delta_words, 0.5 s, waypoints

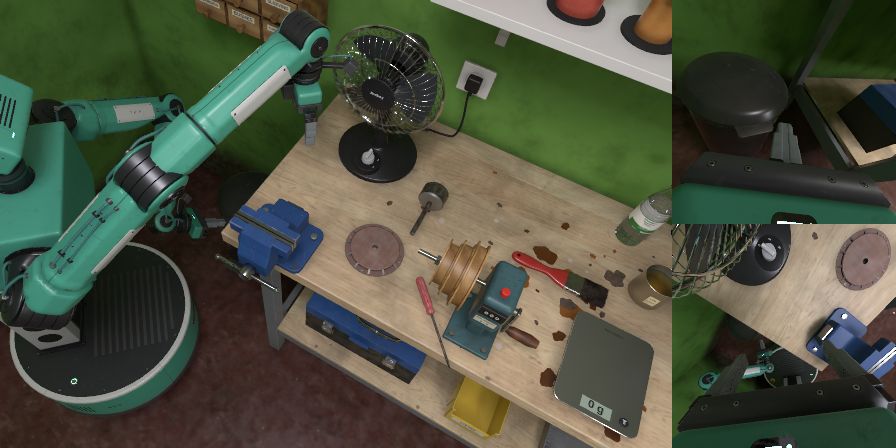R -19 762 754, 0 100 0, 26 0 -96, 110. L -300 1428 904, 79 50 36, 51 -19 -84, 0. Camera 1859, 6 84 54, 100 -7 0

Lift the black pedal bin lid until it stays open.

R right 0 tipaway 0 L left 20 down 18 near 14 tipaway 2 ccw 2 tipright 5 open 1
